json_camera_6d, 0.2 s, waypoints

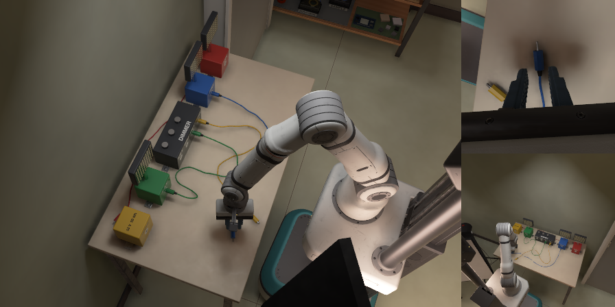R 10 226 1425, -2 61 79, -100 1 -3, 25. Base. Camera 1416, 3 -47 -88
{"arm": {"position": [0.010, 0.226, 1.425], "rotation": [0.025, 0.789, -0.614, -0.999, 0.005, -0.034], "gripper": 0.025}, "base": [0.000, 0.000, 0.000]}

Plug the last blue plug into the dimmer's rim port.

{"arm": {"position": [0.009, 0.241, 1.445], "rotation": [0.023, 0.789, -0.614, -0.999, 0.004, -0.033], "gripper": 0.025}, "base": [0.000, 0.000, 0.000]}
